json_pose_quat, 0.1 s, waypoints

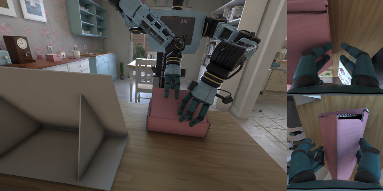R 461 -42 120, 48 -4 -88, -88 7 -48, 112, tips 19 -64 131, 19 64 131, -19 64 131, -19 -64 131. L 566 5 93, -3 -34 -94, 100 -8 0, 19, tips 19 21 131, 19 -14 129, -19 -21 131, -19 21 131. Base. Camera 958 -128 323, -92 -4 -38, -7 100 5
{"right": {"position": [0.461, -0.042, 0.120], "rotation": [0.166, -0.658, 0.711, -0.183], "gripper": 0.112, "thumb": [0.019, -0.064, 0.131], "index": [0.019, 0.064, 0.131], "middle": [-0.019, 0.064, 0.131], "ring": [-0.019, -0.064, 0.131]}, "left": {"position": [0.566, 0.005, 0.093], "rotation": [0.118, 0.724, 0.668, -0.126], "gripper": 0.019, "thumb": [0.019, 0.021, 0.131], "index": [0.019, -0.014, 0.129], "middle": [-0.019, -0.021, 0.131], "ring": [-0.019, 0.021, 0.131]}, "base": [0.000, 0.000, 0.000]}

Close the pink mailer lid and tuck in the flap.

{"right": {"position": [0.466, -0.042, 0.126], "rotation": [0.207, -0.647, 0.699, -0.223], "gripper": 0.100, "index": [0.019, 0.058, 0.133], "middle": [-0.019, 0.057, 0.134]}, "left": {"position": [0.564, 0.006, 0.082], "rotation": [0.118, 0.725, 0.666, -0.127], "gripper": 0.059, "index": [0.019, -0.054, 0.133]}, "base": [0.001, 0.000, -0.001]}
